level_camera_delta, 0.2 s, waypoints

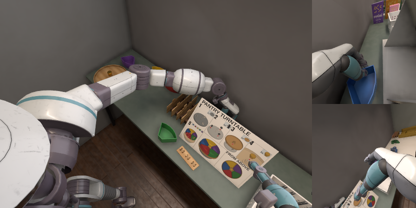R 300 438 90, 34 54 77, 92 -1 -39, 119, tips 21 -14 152, 30 130 154, 6 130 154. L 428 971 542, -8 96 -26, -96 0 29, 0, tips 22 -48 153, 34 -66 154, 9 -67 154. Base. Camera 1024, -1 82 57, 100 1 0

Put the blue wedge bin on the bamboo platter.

Rt500500500i500500500m500500500 L500491500t503473489i497513494m498513494 B500500500
